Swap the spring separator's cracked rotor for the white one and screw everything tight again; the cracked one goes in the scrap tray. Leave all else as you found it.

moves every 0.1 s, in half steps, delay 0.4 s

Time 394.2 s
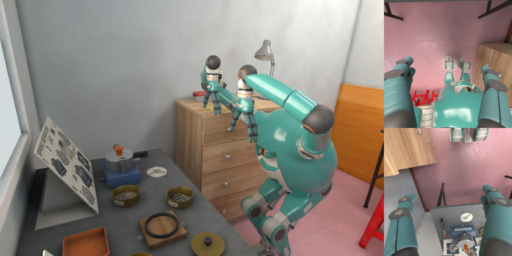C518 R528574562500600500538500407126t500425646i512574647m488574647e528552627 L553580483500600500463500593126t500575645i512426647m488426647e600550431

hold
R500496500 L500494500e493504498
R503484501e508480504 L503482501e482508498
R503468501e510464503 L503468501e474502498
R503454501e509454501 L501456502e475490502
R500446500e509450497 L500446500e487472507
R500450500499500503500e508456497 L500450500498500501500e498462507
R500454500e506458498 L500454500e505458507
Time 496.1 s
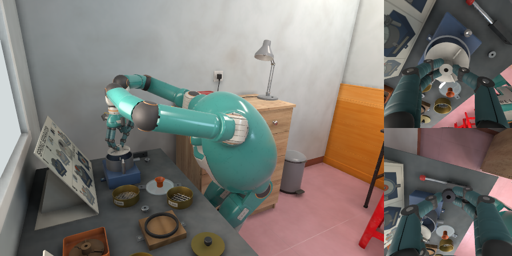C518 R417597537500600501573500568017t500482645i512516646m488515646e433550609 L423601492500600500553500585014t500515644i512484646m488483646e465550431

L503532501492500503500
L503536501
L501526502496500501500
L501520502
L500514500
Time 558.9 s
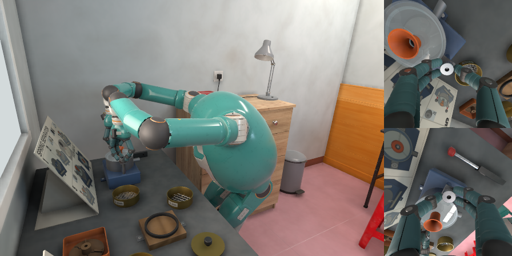C518 R413605508500600500562500579019t500482645i512517646m488519646e423557581 L431606474500600500587500451022t500520644i512481645m488480646e474557413

R500498500500614500500i500483493e503484501 L498500501501390502500e500492500
R500500500500614500500t500520491i500483493m500482493 L500502500500390500500
R499498498500612500500 L500500500500390500500
R499498498500612500500i500484494m500483494e504488501 L498500501500388500500e501486502
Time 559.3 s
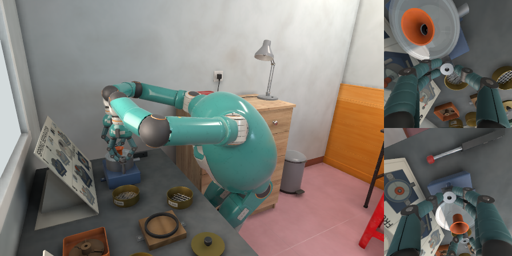C518 R413605508500600500600500510016t500484644i512516646m488518646e424556582 L431606474500600500600500501023t500520643i512481645m488479646e474555413

R499498498501614502500t500519492 L498500501500388500500
R497498499501614502500 L499500498500390500500
R497500499500612500500t500518492i500486494m500484494e504484501 L499500498500390500500e503480503
R497500499498614501500i500487495m500486495 L498500501500390500500
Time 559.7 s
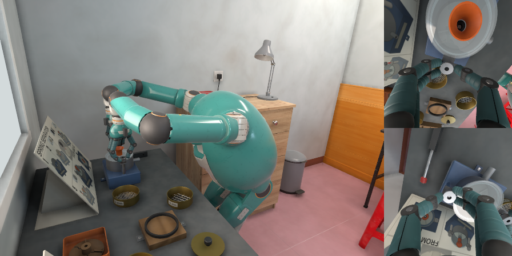C518 R413605509501600500574500433017t500483644i512516646m488518646e424553582 L431606475500600500568500573023t500520643i512481645m488479646e474553413

R497498499501614502500t500517492i500488495m500487495 L498500501500390500500t500499500
R497500499500614500500t500517493e503486497 L497502499500390500500
R496500501500614500500i500489496m500488496 L497502499500388500500
R496500501500614500500t500517493 L497500499500388500500
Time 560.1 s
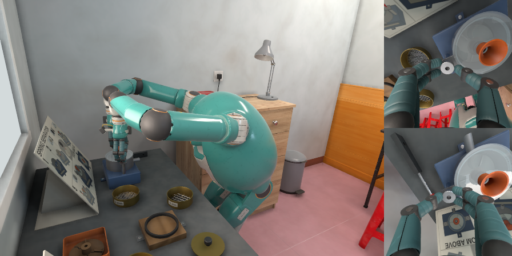C518 R414605508501600500501500400017t500482645i512516646m488517646e425551582 L431606475500600500493500600024t500521643i512480645m488479646e475550414

R496500501500614500500e504486499 L499500498500390500500
R498500501500614500500 L499500498500390500500t500499500
R498500501501612502500 L499500498500390500500e505482502
R496500501502614499500 L499500498500390500500
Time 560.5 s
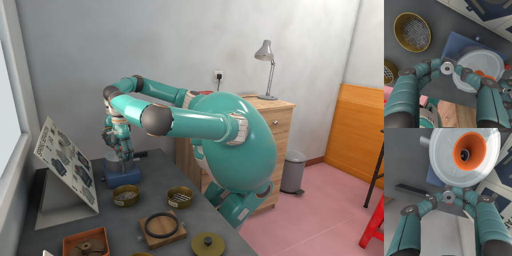C518 R414605508500600500426500432017t500482645i512515646m488517646e425548582 L431606475500600500422500563023t500520643i512480645m488479646e475547415

R497500503502614499500t500516494e506482498 L501500497500390500500t500498500
R499500503500614500500 L502500499500390500500
R499500503500612500500t500515494i500490497 L502498499500388500500e505478507
R499500503500604500500m500489496 L500500500500388500500
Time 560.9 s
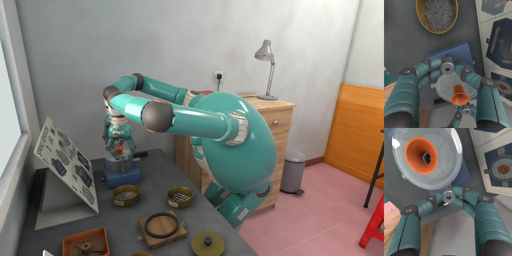C518 R414605507500600499400500509017t500482645i512515646m488517646e426545582 L430606474500600500401500487024t500520644i512480645m488479646e476544415

R499500503502568499500i500491497 L503500501500390500500
Rt500514494m500490496 L503500501500398500500
R501500502t500513495i500492497 L500500500500436500500
Rm500490497 L500500500500476500500
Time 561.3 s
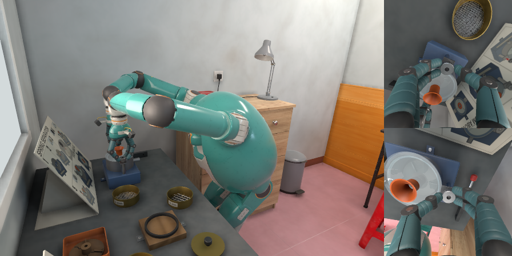C518 R414605507500600499440500580017t500482645i512515646m488517646e427542581 L431606474500600500442500419023t500520644i512480645m488479646e477540416

Rm500491497 Lt500500499
hold
Rt500510497i500494498m500493498 Lt500503501i500497501m500502501
Rt500503499i500498499m500497499 Lt500504502m500503501
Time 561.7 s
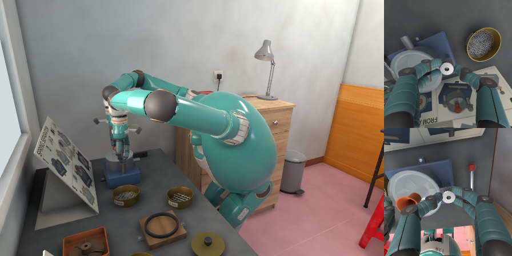C518 R413605507500600500466500594017t500482645i512515646m488517646e427541581 L431606474500600500505500400023t500519644i512480645m488479646e478538416

Rt500499500i500501500m500501500 Lt500504502
Rt500498500i500502500m500502500 L501500502t500502501i500499500m500499500
R501500502500492500500t500497500i500503500m500504500 L501500502500508500500t500484494i500513496m500512495
R501500502500454500500t500496500i500504500m500505500e501500502 L501500502500546500500t500468484i500526490m500524489
R502500499500412500500t500496500i500506500m500504500 L498500501500588500500t500460474i500533484m500532483e497508499
